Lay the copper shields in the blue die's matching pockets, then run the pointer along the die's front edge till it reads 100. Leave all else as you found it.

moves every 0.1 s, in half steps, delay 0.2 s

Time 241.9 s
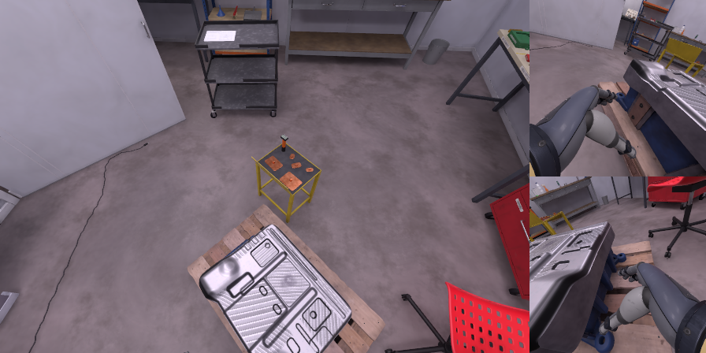C556 R547865157454562564584506554096t515488623i521606624m504606625r487607622l472604602e522789054 L399862203567557548555505417096t515512623i521394624m504394625r487393622l472396602e343799101

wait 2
Li501500500r500511501l500502501
Li502500500m501500500r500542494l502524507
Lm502500500r502564467l506554496
Lr503553448l507562469
Li501500500r502524454l504540454
Lr501504474l502514464
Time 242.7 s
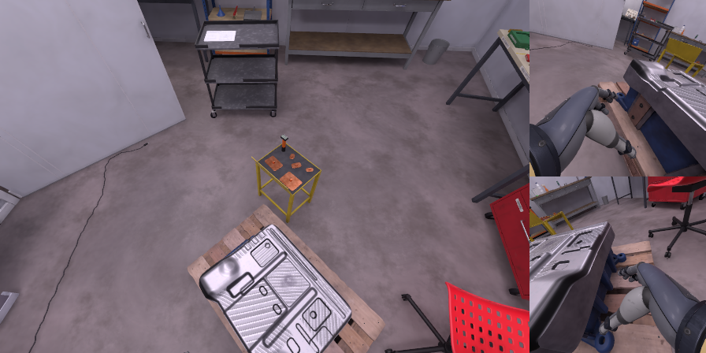C556 R547865157454562564584506554096t515488623i521606624m504606625r487607622l472604602e522789054 L399862203567557548555505417096t515512623i523395624m505394625r488435615l474421609e343799101

Lr500500492l501500484
Lr500501497l501500497
Lr500500498l501500498
Ri501500500r500489501l500498501 Ll500500498
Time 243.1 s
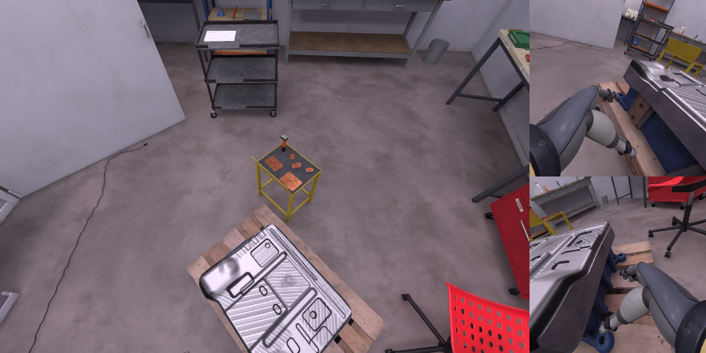C556 R547865157454562564584506554096t515488623i521606624m504606625r487607622l472604602e522789054 L399862203567557548555505417096t515512623i524395624m506394625r490460567l479462563e343799101

Ri502500500m501500500r500458494l502476507
Rm502500500r502436467l506446496 Ll500500498
Rm502500500r503447447l507438468
Ri501500500r502475452l504460454
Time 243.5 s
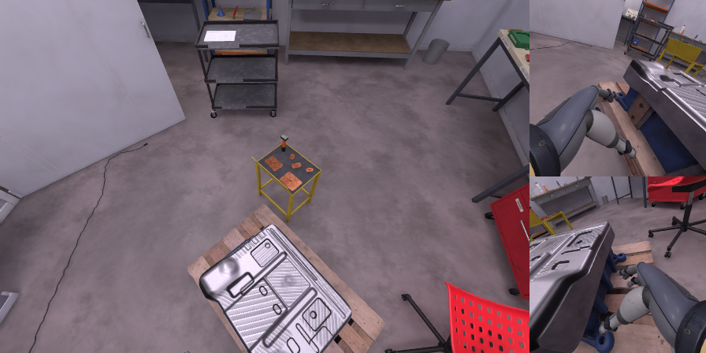C556 R547865157454562564584506554096t515488623i523605624m505606625r488565615l474579609e522789054 L399862203567557548555505417096t515512623i524395624m506394625r490460566l479462561e343799101

Rl502486464
Ll500499499
Rt500501500i500499500m500499500r500500497l501501493 Lt500499500i500501500m500501500
R501496496t500509501i500492501m500491500 L504496500502502501500t500491501i500512501m500509500
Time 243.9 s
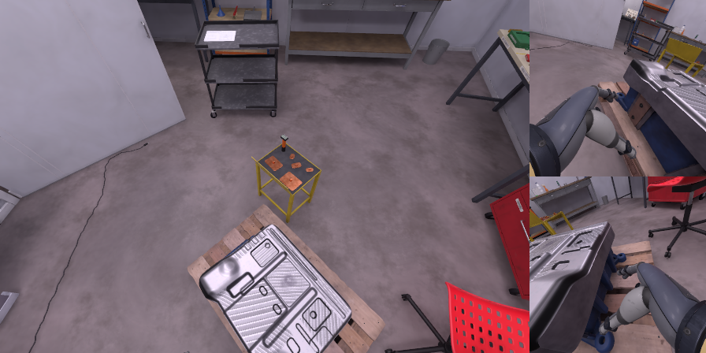C556 R547865157454562564584506554096t515488623i524605624m506606625r490540568l478538565e522789054 L399862203567557548555505417096t515512623i524395624m506394625r490460566l479462560e343799101

R503492492499500497500t500511501m500488500r500500499 L511490498505506504500t500489501i500515501m500512500e488496508
R504484489496500492500t500508501i500493501m500489500 L519482494508512507500t500485501i500514500m500512500e473490520
R503478486495500490500t500505500i500495500m500495500 L527472495512516509500t500488500i500511500m500512500e466488528
R503470480496500488500t500505501i500497500m500499500 L537464492517520513500t500487500i500512500m500512500e463486536
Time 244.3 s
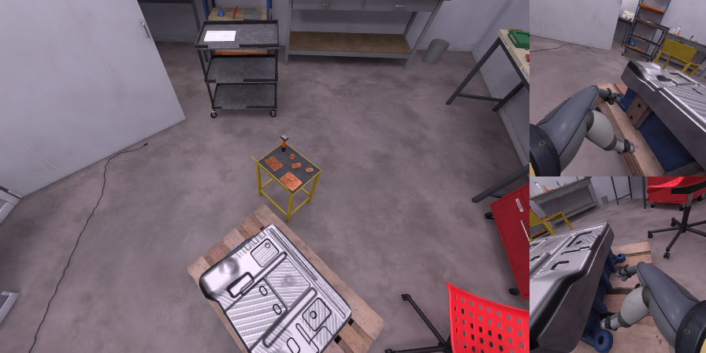C556 R547864156455563564584505554086t515497624i524598625m506597625r490540566l479539559e523788053 L401861203567557547552509415082t515503624i524407625m506403625r490460566l478461559e342798102

R503464474497500486500t500511501i500495501m500497500r500500498l500500498 L544458491520524514500t500487500i500511500m500512500e469486531
R502456467495500485500t500501500i500499500m500499500r500500501l500499500 L543458486520526516500t500494500i500505500m500511500e479488522
R500450464495500483500r500500501l500500501 L542458485520526516500t500496500i500503500m500505500e488492508
R499446461496500482500t500495499 L540458485522524515500t500497500m501504500e493494502
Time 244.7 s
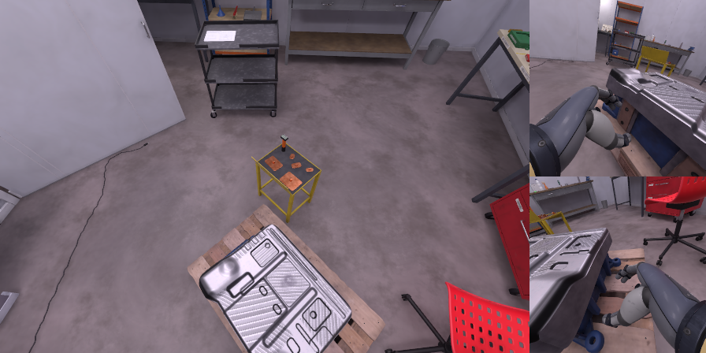C556 R548856150463570561585498553072t515505625i523592626m506592625r490540565l478539558e528781042 L410852200569559543533527410051t515487624i524421625m506419625r490460566l478461559e334795110

R497446461494498483500 L537458486522524516500i500503500m500501500e489494507
R497446461494498483500 L533460486524524517500t500490499i500506499m500505499r500500498l501500498e484492513
R497446461495498483500 L530462488524524517500t500498500i500502500m500502500r500500501l501500500e484492515
R497446461495498485500 L528464489521522518500t500501500i500498500m500499500r500500501e486492516
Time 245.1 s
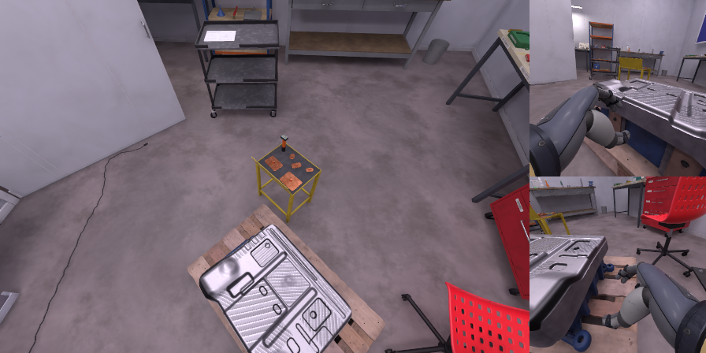C556 R548845142473577558584489554077t515501624i523593626m506593625r490540566l478539560e531774033 L418843197569561540514543411046t515484624i524423625m506422625r490460566l478461559e333794110

R498446459495496485500 L527466491523522519500m500498500
R498446459495496485500 L528468493523522519500i500498500
R500446460495498485500 L527468495523520519500
R500448460493498485500 L529468498523522519500
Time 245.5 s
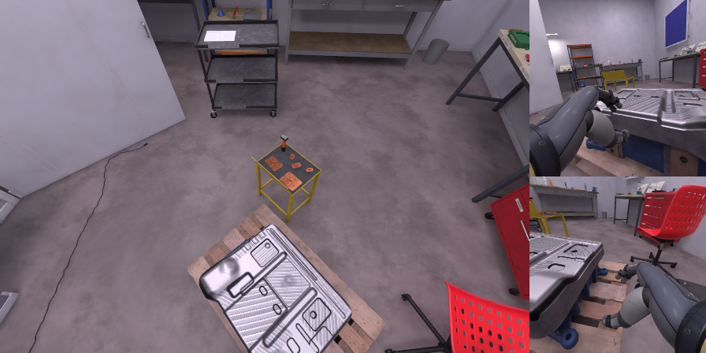C556 R548833132482582555581481556078t515500624i523593626m506593625r490540566l478539560e534764022 L424836195566564540492558419045t515483624i524423625m506423625r490460566l479461559e329792113

R502448460493498485500 L532468499521522518500
R502446460493496485500 L537468499522524516500
R504446461493496485500 L541466498522524515500
R505444463493498485500 L548462498520526514500
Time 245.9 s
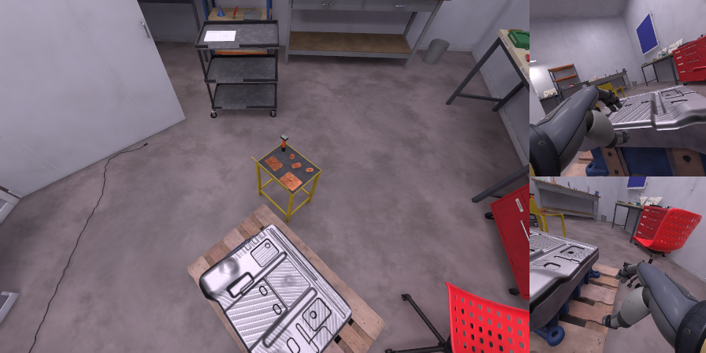C556 R549821123491586550577474558078t515500624i523593626m506593625r490540566l478539560e533755013 L431829194563567540470568433045t515484624i524423625m506423625r490460566l479461559e330793115

R505444463492498482500 L555460497520528514500
R506444466492496482500e485460465 L562456493519530513500e568546484
R507444469491496484500 L567454493516530514500e555540518
R508444471491496484500 L573450493512530515500e543536552
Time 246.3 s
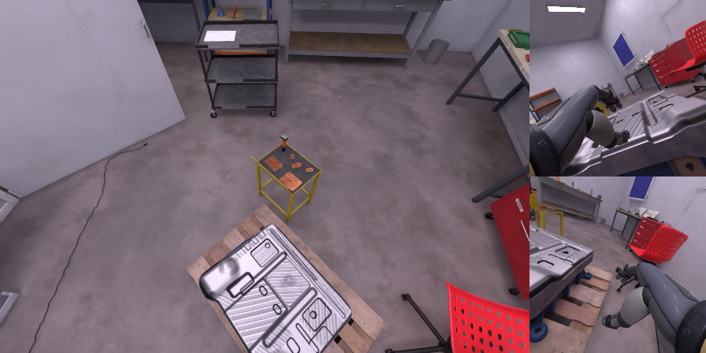C556 R550809115502589545572467561078t515500624i523593626m506593625r490540566l478539560e530746004 L442821194564567538450573454045t515484624i524423625m506423625r490460566l479461559e337799114

R508448473492496482500 L578444490509530516500e548538573
R506450477491496484500 L579436493504526518500e568542581
R505456481492496486500 L578426501496518522500e597542589
R506462483494496487500 L562422510490504522500e605530592
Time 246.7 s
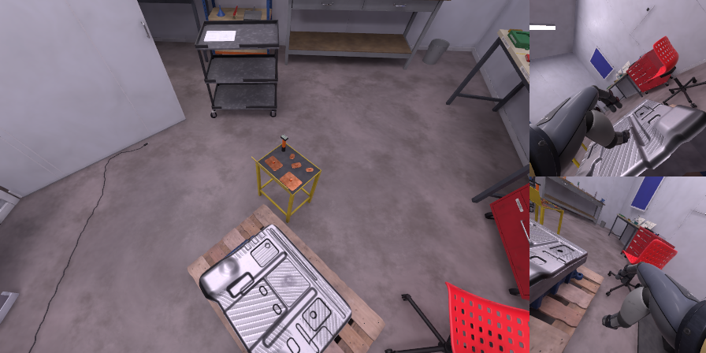C556 R553797108513591539566462565078t515500624i523593626m506593625r490540566l478539560e526739000 L459809192563572529433569473046t515484624i524423625m506423625r490460566l479461559e350808123

R505468487493496489500 L541428515486492520500e595516588
R502472488495498492500 L522438515487488517500
R499478491496498492500 L510450512490486511500e564498553
R500484494496498494500 L505464510491488507500e537494545
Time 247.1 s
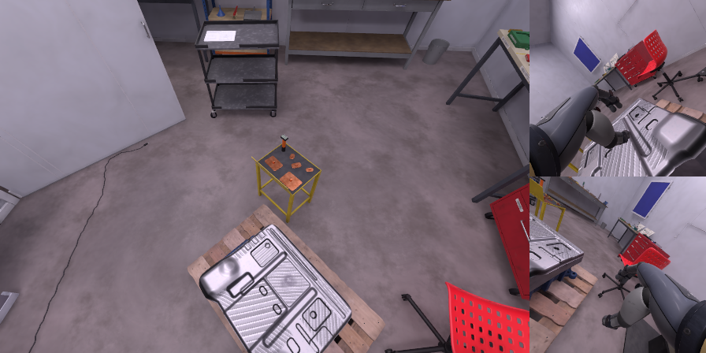C556 R554789104520592535560460569078t515500624i523593626m506593625r490540566l478539560e523737000 L471793194551583523423556469046t515484624i524423625m506423625r490460566l479461559e371815143

R502488494498498495500 L502476507494492504500e520492539
R501492496 L500488504497496503500e508494524
L500494500497498501500e503498510
L500498500
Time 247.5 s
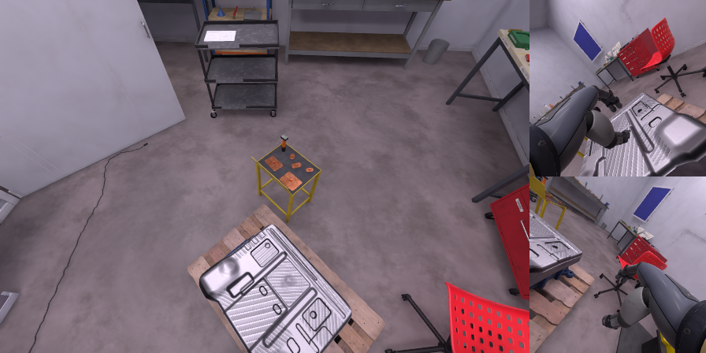C556 R554785103524591533558459571078t515500624i523593626m506593625r490540566l478539560e521736000 L471786196544587521423549459046t515484624i524423625m506423625r490460566l479461559e381814154

hold
hold
B500500503
B500500511
B500500523
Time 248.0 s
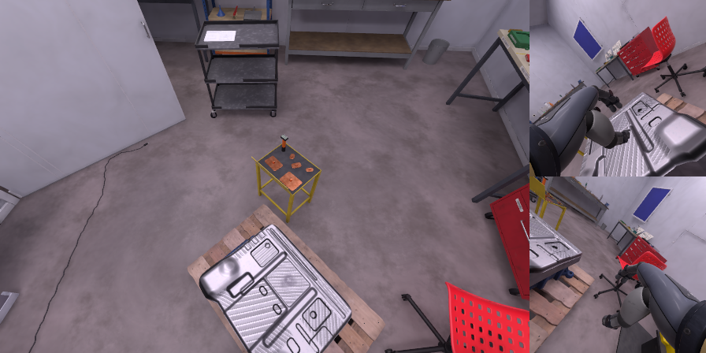C556 R554785103524591533557459571078t515500624i523593626m506593625r490540566l478539560e521736000 L471786196544587521423549459046t515484624i524423625m506423625r490460566l479461559e381814155

R499500504 B500500534
L497500501 B500500544
L497500501 B500500553
B500500560
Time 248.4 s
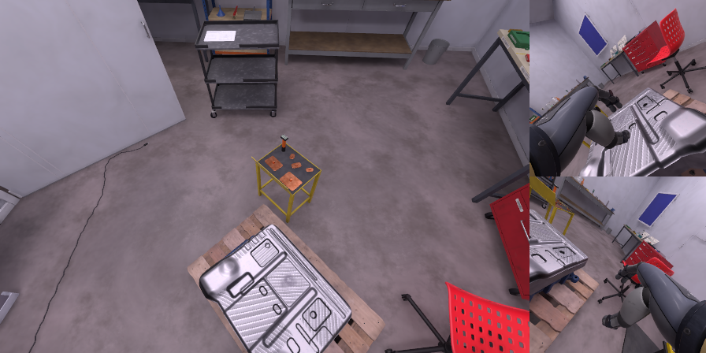C556 R552785114521591535552459575078t515500624i523593626m506593625r490540566l478539560e526736000 L462786200542587525427549453046t515484624i524423625m506423625r490460566l479461559e376814153

R499498502 B500500567
B500500572
B500500575
L497500501 B500500576
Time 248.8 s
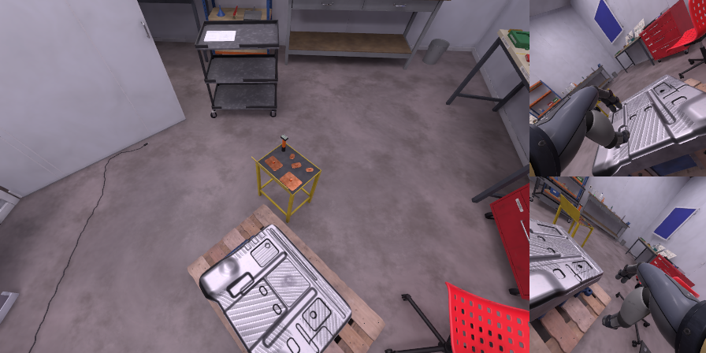C556 R542785141514591539536459584078t515500624i523593626m506593625r490540566l478539560e539736020 L437786208537587532437549440046t515484624i524423625m506423625r490460566l479461559e363814145

B500500576
R498500499 B500500575
B500500572
B500500567
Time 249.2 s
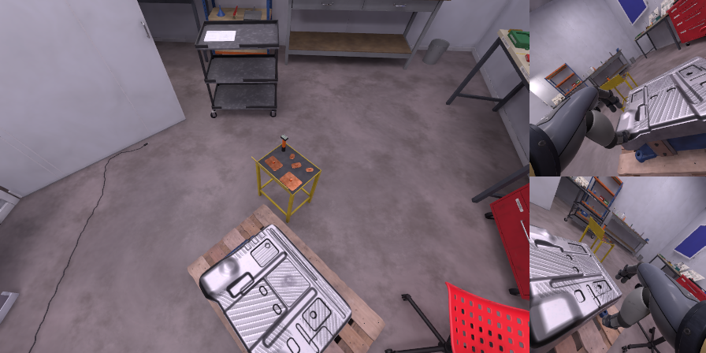C556 R523785170504591541516459590078t515500624i523593626m506593625r490540566l478539560e549736052 L405786211528587540453549427046t515484624i524423625m506423625r490460566l479461559e348814132

B500500560
L503500499 B500500553
B500500544
R503500499 B500500534
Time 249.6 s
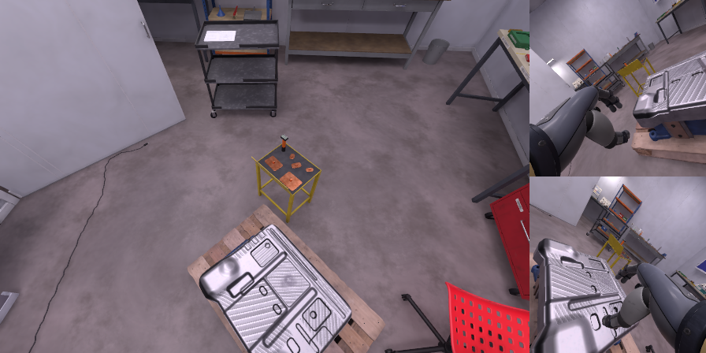C556 R502785191496591541497459591078t515500624i523593626m506593625r490540566l478539560e551736081 L378786207520587545469549419046t515484624i524423625m506423625r490460566l479461559e338814118

B500500523
L502500501 B500500512
R503500499 B502500505
B507500507
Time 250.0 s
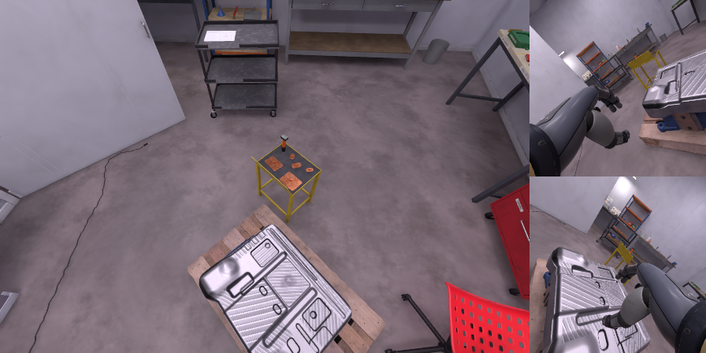C556 R491785199492591540489459591078t515500624i523593626m506593625r490540566l478539560e550736097 L366786203516587547476549416046t515484624i524423625m506423625r490460566l479461559e334814110

B514500514
B522501523
B529501531
R497502503 B536501537
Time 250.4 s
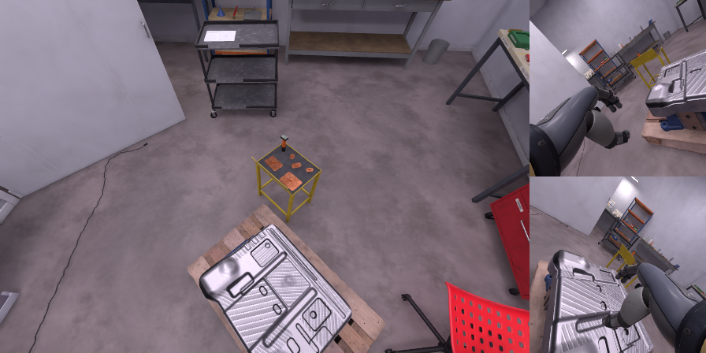C556 R488785206491591540486459590078t515500624i523593626m506593625r490540566l478539560e549736103 L363786206514587547479549415046t515484624i524423625m506423625r490460566l479461559e333814111

B543502543
B549502551
R497500503 L497502501 B554503556
B558503561
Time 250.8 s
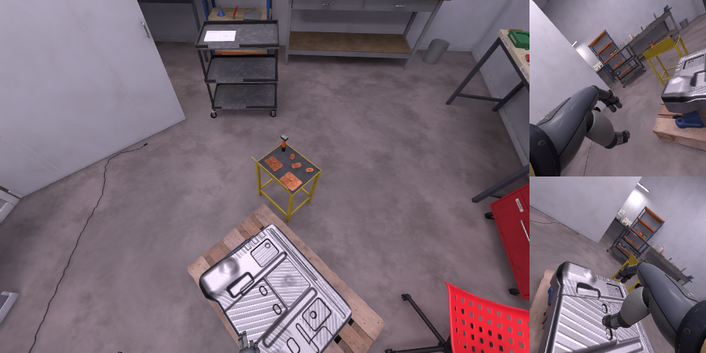C556 R470785232486591539475459588078t515500624i523593626m506593625r490540566l478539560e545736135 L346786216508587549490549413046t515484624i524423625m506423625r490460566l479461559e330814118

B562504564
B565504568
B567505570
L498500499 B569505571
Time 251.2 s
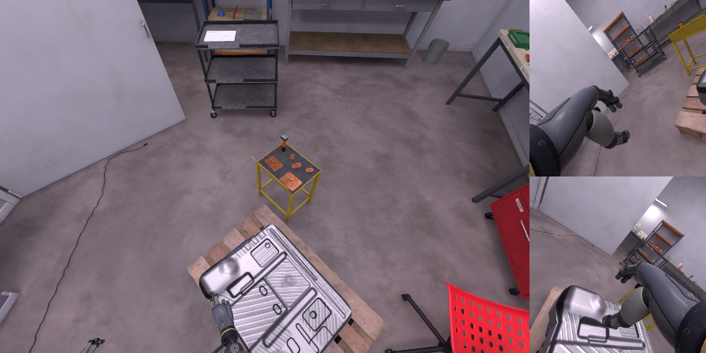C556 R438785267479591535458459581078t515500624i523593626m506593625r490540566l478539560e531736185 L319786228498587549507549413046t515484624i524423625m506423625r490460566l479461559e322814127

B570505571
L498500499 B569505571
B568505571
B566505568
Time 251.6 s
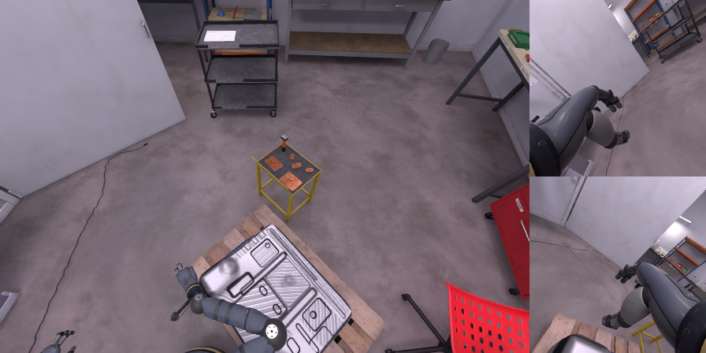C556 R392785299471591529441459570078t515500624i523593626m506593625r490540566l478539560e501736240 L286786234487587547526549417046t515484624i524423625m506423625r490460566l479461559e311814137

B564504565
B560504561
B556504558
B551503553
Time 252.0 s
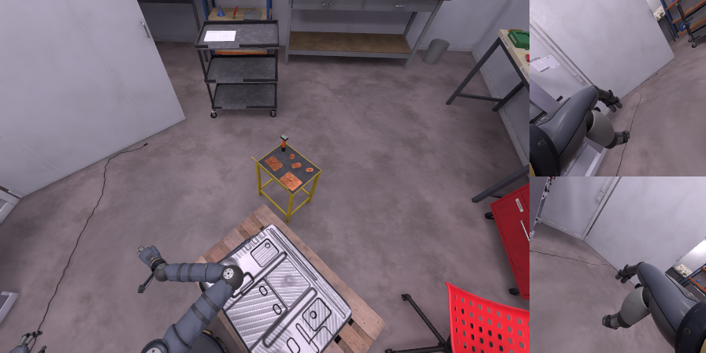C556 R344785320466591523428459556078t515500624i523593626m506593625r490540566l478539560e462736285 L253786234478587544543549424046t515484624i524423625m506423625r490460566l479461559e299814144

B546503546
B540502540
R503498499 B533502533
L502498501 B525502526
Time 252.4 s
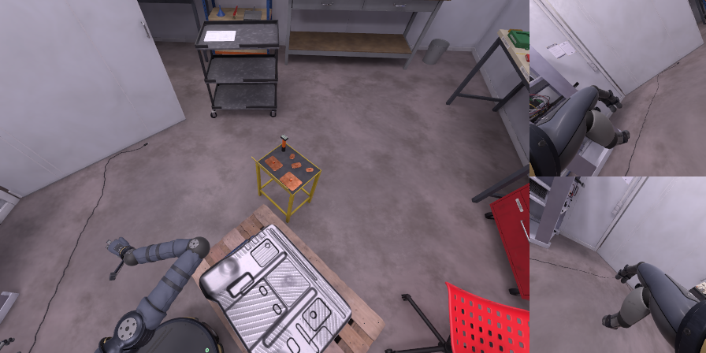C556 R304785328463591517419459543078t515500624i523593626m506593625r490540566l478539560e425736315 L229786228471587539555549432046t515484624i524423625m506423625r490460566l479461559e288814147

B518501518
R504498500 L504498501 B511501509
hold
B503501499
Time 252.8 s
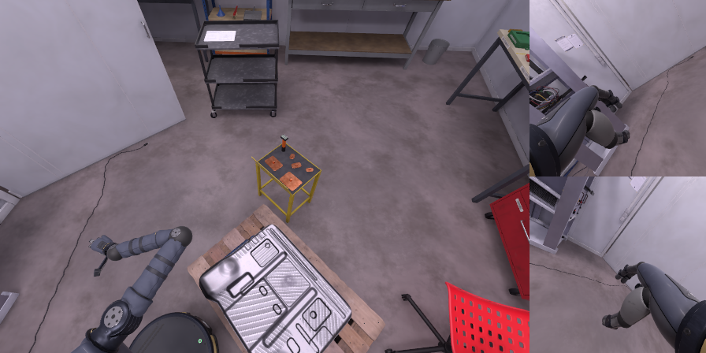C556 R285785330462591514416459537078t515500624i523593626m506593625r490540566l478539560e403736328 L218786225468587537560549437046t515484624i524423625m506423625r490460566l479461559e282814149

L501498498 B506501498
B509501495
B513501490
B518501485
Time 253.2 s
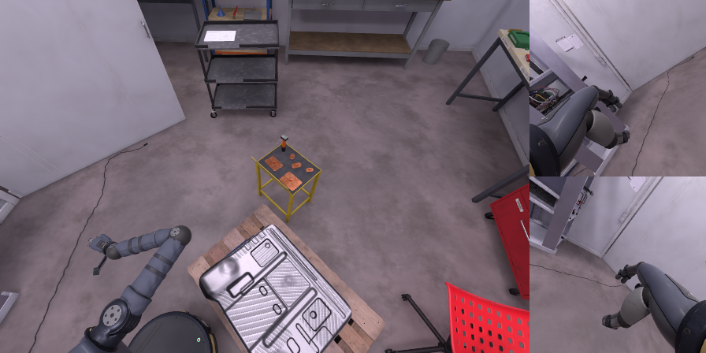C556 R284785331462591514417459537078t515500624i523593626m506593625r490540566l478539560e402736329 L216786227468587537560549437046t515484624i524423625m506423625r490460566l479461559e279814151

B522500481
B525500476
R502500501 B529500473
R502500501 B532499469
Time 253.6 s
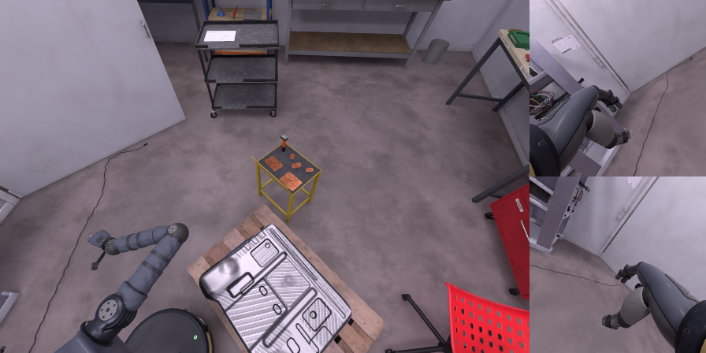C556 R281785339462591516418459540078t515500624i523593626m506593625r490540566l478539560e399736332 L209786237469587538558549435046t515484624i524423625m506423625r490460566l479461559e270814159

L499500502 B536499465
B540499465
L499502502 B543498463
B546498460
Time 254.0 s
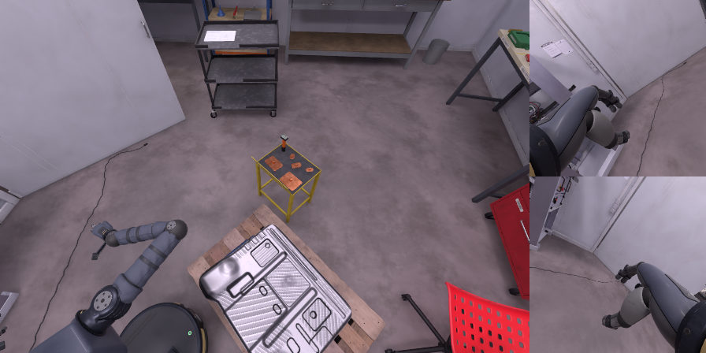C556 R280785352463591518421459546078t515500624i523593626m506593625r490540566l478539560e396736337 L200786256472587541552549430046t515484624i524423625m506423625r490460566l479461559e254814174

R502500501 B549497460
B552497459
B555497459
B557496458
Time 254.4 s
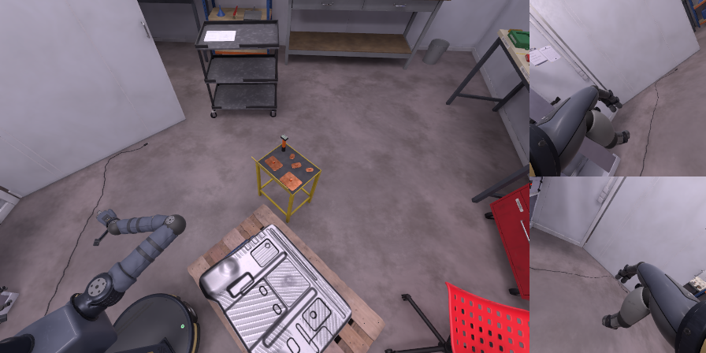C556 R280785369465591522426459554078t515500624i523593626m506593625r490540566l478539560e394736341 L191786281477587543545549425046t515484624i524423625m506423625r490460566l479461559e240814190

B560496456
B562496458
B564496458
B566496456
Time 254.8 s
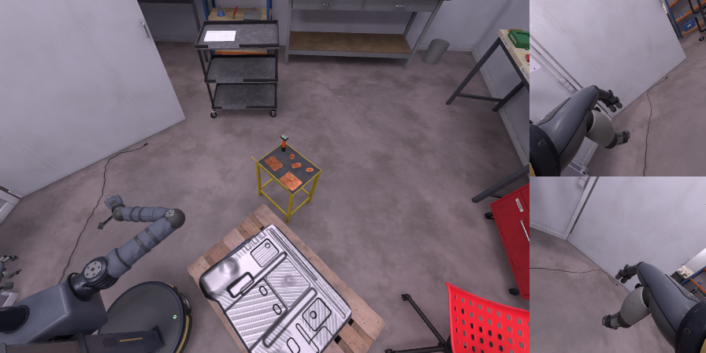C556 R282785392468591526434459563078t515500624i523593626m506593625r490540566l478539560e392736349 L182786317482587546535549420046t515484624i524423625m506423625r490460566l479461559e219814220

B568496456
B569496455
B570496454
B572496453
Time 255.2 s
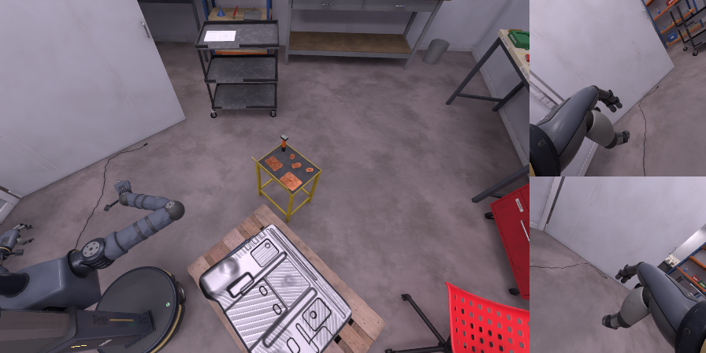C556 R287785417473591531444459572078t515500624i523593626m506593625r490540566l478539560e390736359 L178786357489587548523549416046t515484624i524423625m506423625r490460566l479461559e200814255

B573496453
B573496452
B573495451
B574495451
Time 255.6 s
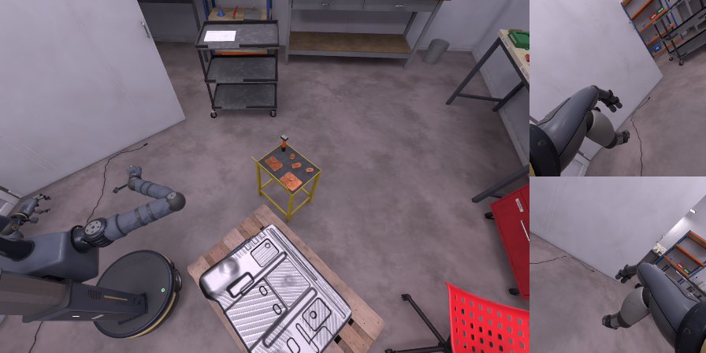C556 R296785444478591534455459580078t515500624i523593626m506593625r490540566l478539560e389736370 L179786401497587549510549413046t515484624i524423625m506423625r490460566l479461559e186814297

B574496453
B574496453
B574496451
B573496452
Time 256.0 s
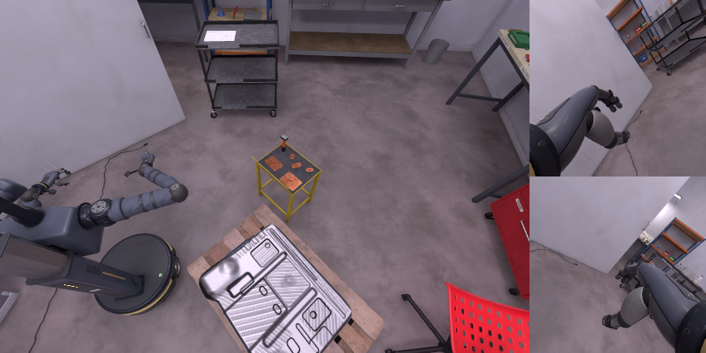C556 R310785470483591537468459586078t515500624i523593626m506593625r490540566l478539560e389736382 L187786446504587549496549413046t515484624i524423625m506423625r490460566l479461559e177814342

B572496454
B571496455
B571497456
B569497457
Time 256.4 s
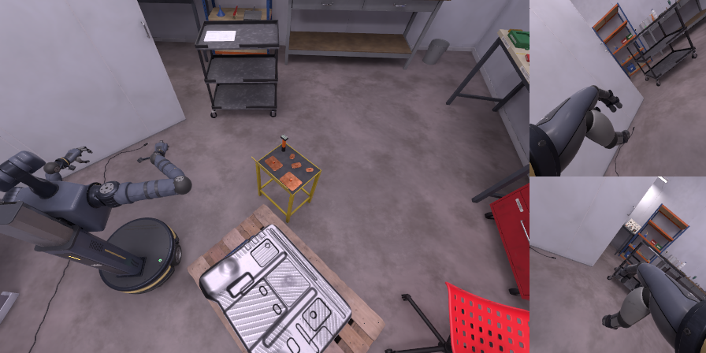C556 R327785492490591540482459590078t515500624i523593626m506593625r490540566l478539560e392736393 L203786489512587547482549415046t515484624i524423625m506423625r490460566l479461559e176814387

B567497456
B566497457
B564497460
B562498461
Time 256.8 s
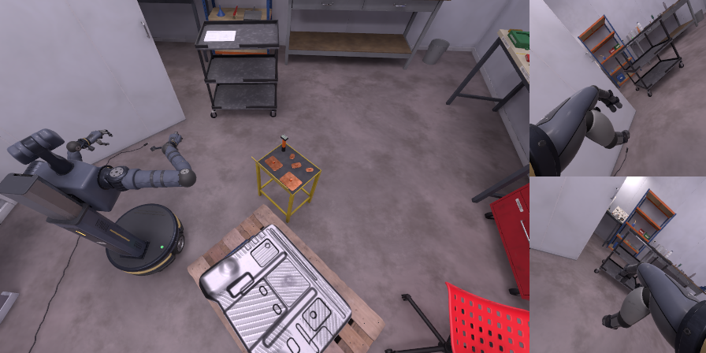C556 R347785511496591541496459591078t515500624i523593626m506593625r490540566l478539560e396736404 L223786526519587545470549418046t515484624i524423625m506423625r490460566l479461559e182814430

B560498463
B557498463
B554498465
B552499468
